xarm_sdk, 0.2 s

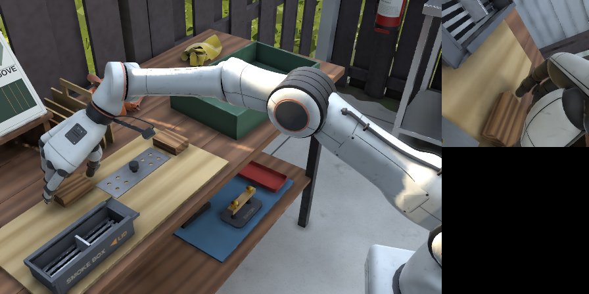R 888 -94 45, 37 -13 -92, 39 92 2, 67, tips 21 6 177, 21 127 178, 9 62 105, -14 57 94, -30 55 85. Camera 349 583 750, 19 -78 -60, -97 -24 0
arm.set_servo_cartesian([887.7, -94.3, 44.5, 178.8, 22.9, 156.7])
arm.set_gripper_position(419)
arm.move_thumb(21.2, 6.0, 176.7)
arm.move_index(21.4, 126.9, 178.1)
arm.move_middle(8.8, 61.9, 105.5)
arm.move_ring(-14.1, 56.9, 94.1)
arm.move_little(-30.0, 55.1, 84.9)

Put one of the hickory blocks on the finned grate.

arm.set_servo_cartesian([887.7, -94.4, 44.5, 178.8, 22.9, 156.7])
arm.set_gripper_position(380)
arm.move_thumb(21.2, 11.0, 176.7)
arm.move_index(21.4, 121.9, 178.1)
arm.move_middle(9.1, 61.9, 105.7)
arm.move_ring(-14.3, 56.3, 93.9)
arm.move_little(-30.1, 55.5, 84.7)
